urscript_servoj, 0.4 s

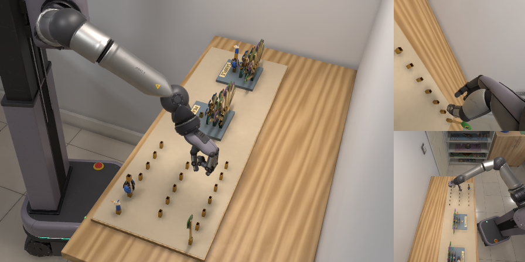R joints 152 52 -9 86 -90 -29 40, 502 -520 142, -9 -24 -97, 93 -38 1, 10, tips 13 23 104, 13 56 106, 5 36 62, -9 34 55. Torso joints 767. Base. Camera 447 -1345 1015, 3 74 -67, 100 1 6
servoj([2.6531, 0.9136, -0.1558, 1.4988, -1.5669, -0.5056, 0.6948])
rq_move(224)
set_thumb([0.013, 0.023, 0.104])
set_index([0.013, 0.056, 0.106])
set_middle([0.005, 0.036, 0.062])
set_ring([-0.009, 0.034, 0.055])
set_torso([0.767])
set_base([0.000, 0.000, 0.0000])

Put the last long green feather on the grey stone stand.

servoj([2.4539, 0.9234, -0.1818, 1.2524, -1.6930, -0.4415, 0.6328])
rq_move(225)
set_thumb([0.013, 0.024, 0.104])
set_index([0.013, 0.055, 0.106])
set_middle([0.005, 0.037, 0.062])
set_base([0.000, 0.000, 0.0001])
